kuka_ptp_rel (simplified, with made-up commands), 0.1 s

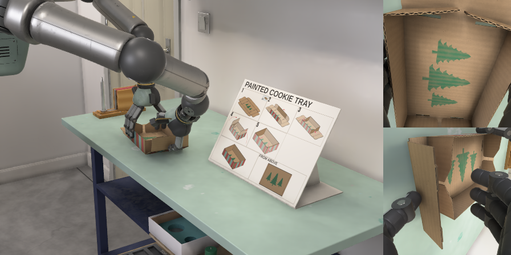R joints 67 52 -93 91 -38 25 40, 523 -123 70, 0 76 -65, 1 65 76, 57, tips 0 -40 145, 23 35 147, 0 35 147, -23 36 146. L joints 94 10 -123 86 -58 5 -14, 531 50 39, 1 -1 -100, 100 0 1, 126, tips 0 85 140, 23 -65 146, 0 -66 146, -23 -68 147. Torso joints 724. Base. Camera -144 -1538 628, 44 84 -32, 88 -47 0

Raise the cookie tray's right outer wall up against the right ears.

R: PTP_REL {A1 -1.80, A2 0.37, A3 1.01, A4 -0.36, A5 2.16, A6 2.77, A7 -0.19}
R: GRIP(53.4)
R: SET_thumb({thumb_x 0.0, thumb_y 1.7, thumb_z 0.1})
L: SET_thumb({thumb_x 0.0, thumb_y -1.3, thumb_z -0.1})
